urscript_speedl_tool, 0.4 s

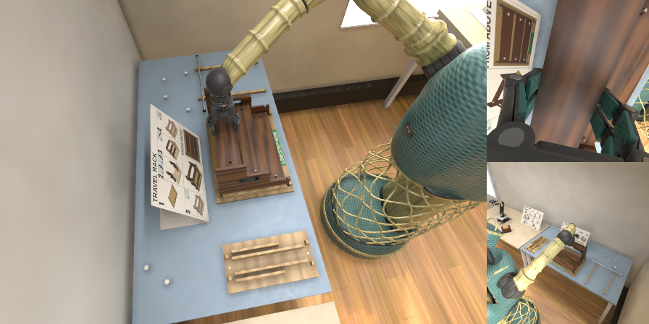R -76 841 633, 0 100 1, 99 0 17, 77. Base. Camera 1059, 0 87 49, 100 0 0

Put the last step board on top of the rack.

speedl(in_tool([0.000, -0.001, 0.057, 0.00, 0.00, 0.00]), a=5)
rq_move(108)
set_base([0.000, 0.000, 0.000])
